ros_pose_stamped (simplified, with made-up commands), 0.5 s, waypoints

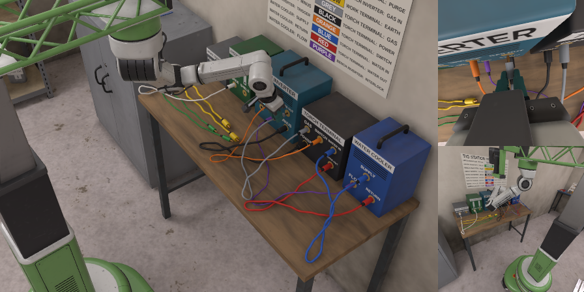R 794 -97 953, 39 -3 -92, -7 -100 0, 15. Base. Camera -205 -1037 2085, 45 58 -68, 78 -63 -2
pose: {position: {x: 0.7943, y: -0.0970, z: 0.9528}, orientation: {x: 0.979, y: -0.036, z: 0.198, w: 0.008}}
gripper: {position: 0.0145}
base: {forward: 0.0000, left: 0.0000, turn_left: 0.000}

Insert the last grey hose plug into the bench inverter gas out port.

pose: {position: {x: 0.8132, y: -0.0985, z: 0.9533}, orientation: {x: 0.979, y: -0.037, z: 0.198, w: 0.009}}
gripper: {position: 0.0000}
base: {forward: -0.0003, left: 0.0001, turn_left: 0.000}
